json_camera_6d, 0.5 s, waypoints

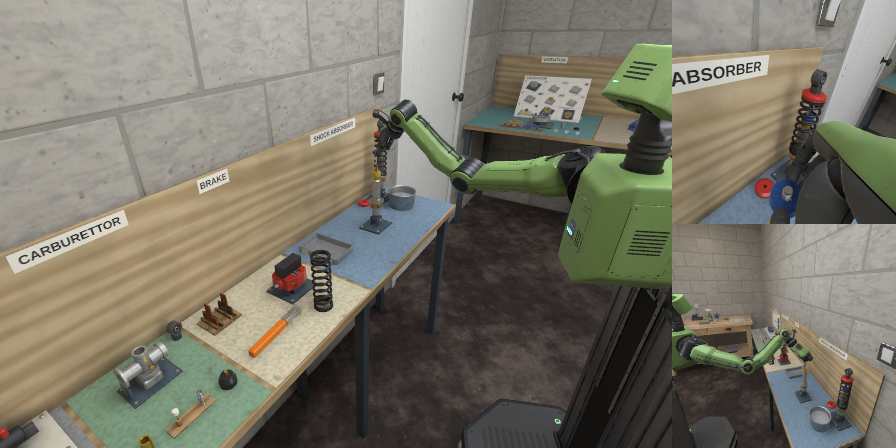R 149 -256 1425, -36 78 51, 17 -48 86, 16, tips 17 25 107, 17 68 107, 6 45 65, -10 42 57. Base. Camera 768, -3 -88 -48
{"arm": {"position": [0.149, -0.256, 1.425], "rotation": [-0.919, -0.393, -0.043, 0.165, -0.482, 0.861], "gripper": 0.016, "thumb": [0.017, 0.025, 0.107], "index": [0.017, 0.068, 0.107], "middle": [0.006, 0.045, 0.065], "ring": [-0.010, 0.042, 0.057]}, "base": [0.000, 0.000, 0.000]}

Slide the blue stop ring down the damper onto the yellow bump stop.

{"arm": {"position": [0.151, -0.197, 1.457], "rotation": [-0.907, -0.422, 0.007, 0.228, -0.477, 0.849], "gripper": 0.001, "thumb": [0.017, 0.028, 0.105], "index": [0.018, 0.063, 0.106], "middle": [0.006, 0.045, 0.065], "ring": [-0.010, 0.041, 0.058]}, "base": [0.000, 0.000, 0.000]}
